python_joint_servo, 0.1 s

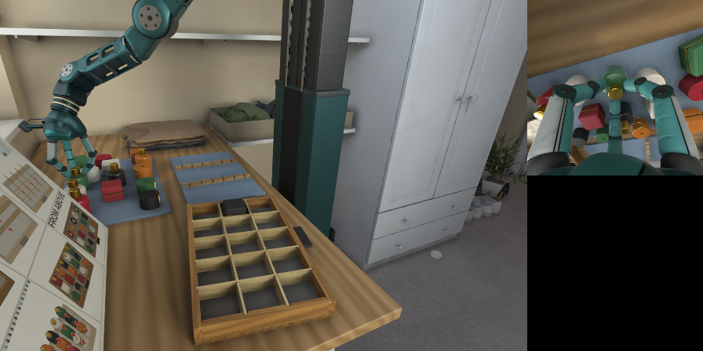R joints 25 33 32 45 -58 87, 527 -137 834, 1 0 -100, -71 -71 0, 31, tips 0 -24 153, 21 12 152, -21 12 153. Torso joints 841. Base. Camera 382 768 1179, -39 -82 -42, -91 42 3
arm.servo_j([0.439, 0.577, 0.552, 0.792, -1.015, 1.518])
arm.gripper.move(0.031)
arm.move_thumb(0.000, -0.024, 0.153)
arm.move_index(0.021, 0.012, 0.152)
arm.move_middle(-0.021, 0.012, 0.153)
torso.move(0.841)
base.move(0.000, 0.000, 0.000)

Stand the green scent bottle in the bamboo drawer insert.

arm.servo_j([0.439, 0.579, 0.547, 0.793, -1.013, 1.516])
arm.gripper.move(0.025)
arm.move_thumb(0.000, -0.020, 0.153)
arm.move_index(0.018, 0.010, 0.152)
arm.move_middle(-0.017, 0.010, 0.153)
